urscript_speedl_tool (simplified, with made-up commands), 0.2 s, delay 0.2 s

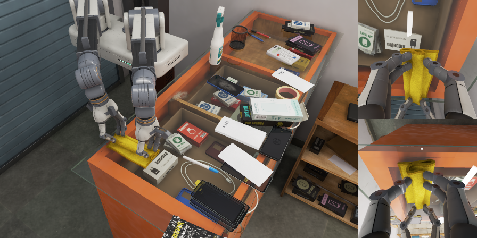R -217 785 711, 24 96 -13, 50 0 87, 21, tips 0 -20 145, 12 19 146, -12 18 146. L -95 785 642, 0 100 0, -51 0 -86, 21, tips 0 20 145, 12 -18 147, -12 -18 147. Camera 825, 1 70 71, 100 -1 0

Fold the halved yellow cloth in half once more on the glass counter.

right: speedl(in_tool([-0.024, -0.024, -0.071, 0.00, -0.14, 0.00]), a=5)
right: rq_move(197)
right: set_thumb([0.000, -0.005, 0.000])
right: set_index([0.000, 0.006, 0.000])
right: set_middle([0.000, 0.006, 0.000])
left: speedl(in_tool([0.001, 0.024, -0.074, 0.00, 0.00, 0.00]), a=5)
left: rq_move(196)
left: set_thumb([0.000, 0.000, 0.000])
left: set_index([0.000, 0.000, 0.000])
left: set_middle([0.000, 0.000, 0.000])
